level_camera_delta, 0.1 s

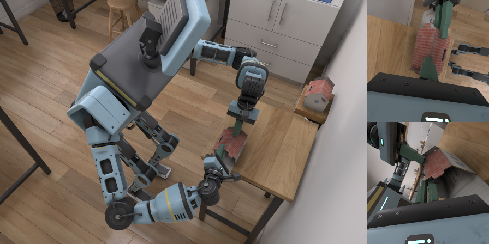R 157 927 588, 32 13 94, 50 82 -28, 6. L 214 900 647, -18 93 -33, -87 0 48, 0. Base. Camera 1006, 0 79 61, 100 0 0

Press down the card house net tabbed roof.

R500500500500500500512 L500504500501500500501 B500500500
